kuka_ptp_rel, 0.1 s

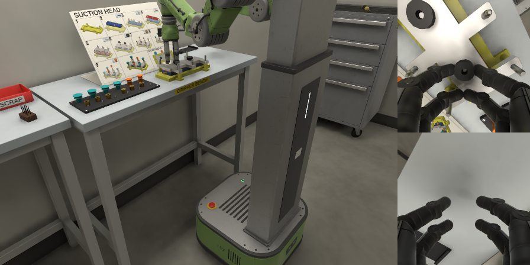R joints 4 -26 72 69 115 154 -19, 445 -223 954, 0 0 -100, -64 77 0, 33, tips 19 -24 147, 18 25 147, -18 24 147, -18 -24 147. L joints -16 -36 67 81 121 147 99, 384 112 921, 0 0 -100, -80 60 0, 21, tips 19 19 146, 18 -18 146, -18 -7 141, -18 7 142. Torso joints 765. Base. Camera -509 877 1258, 60 -62 -51, -72 -69 -2

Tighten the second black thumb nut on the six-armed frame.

R: GRIP(33.1)
L: PTP_REL {A1 -0.34, A2 -0.34, A3 1.69, A4 -2.16, A5 1.12, A6 -1.48, A7 -10.48}
L: GRIP(5.5)
L: SET_thumb({thumb_x 0.1, thumb_y -1.7, thumb_z -1.2})
L: SET_index({index_x 0.0, index_y 2.6, index_z -0.3})
L: SET_middle({middle_x 0.0, middle_y 1.5, middle_z -0.5})
L: SET_ring({ring_x 0.0, ring_y -1.5, ring_z 0.3})
